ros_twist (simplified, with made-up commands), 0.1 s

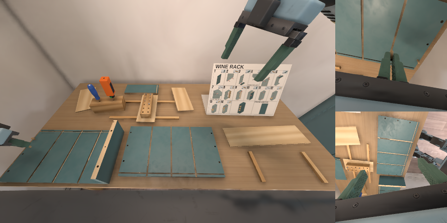R 462 -189 422, -6 17 -98, -94 -35 0, 108. L 369 573 138, 18 0 -98, 0 100 0, 6. Base. Head 0 50. Camera 184 0 562, 64 0 -77, 0 -100 0

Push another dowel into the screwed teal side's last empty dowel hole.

right_twist: {linear: {x: 0.000, y: 0.000, z: 0.000}, angular: {x: 0.00, y: 0.00, z: 0.00}}
right_gripper: {position: 0.108}
left_twist: {linear: {x: -0.116, y: 0.204, z: -0.005}, angular: {x: 0.00, y: 0.00, z: 0.00}}
left_gripper: {position: 0.000}
cmd_vel: {linear: {x: 0.000, y: 0.000}, angular: {z: 0.00}}
head: {pan: 0.00, tilt: 0.00}
